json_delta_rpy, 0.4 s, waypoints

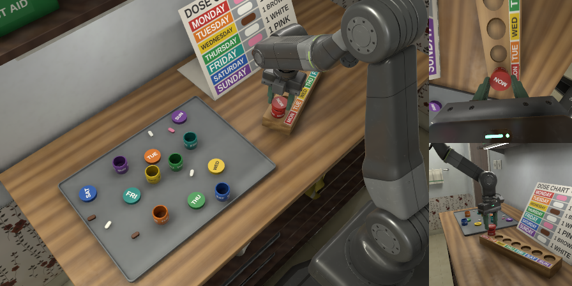R 522 -136 930, 0 0 -100, -94 -34 0, 46. Base. Camera 45 540 1856, 44 -39 -81, -68 -74 -2

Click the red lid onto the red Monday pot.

{"arm": {"position": {"x": -0.3, "y": 0.7, "z": -4.6}, "grip": 0.32}, "base": {"forward": 0.0, "left": -0.1, "turn_left": 0.0}}
